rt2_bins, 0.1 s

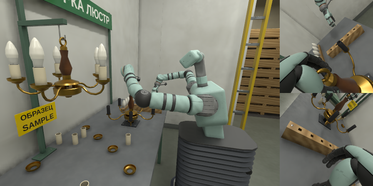R 462 -439 121, 0 0 -100, 50 87 0, 46, tips 13 10 105, 20 68 105, 5 68 106. L 571 4 241, 0 1 -100, -18 98 1, 32, tips 13 -17 104, 20 -62 105, 5 -62 105. Base. Camera 246 972 498, 25 -94 -24, -96 -26 2

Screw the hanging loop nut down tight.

0 128 128 128 128 128 128 109 128 128 128 128 128 128 128 128 128 128 128 127 128 127 165 153 128 128 128 128 128 128 128 128 128 128 128 128
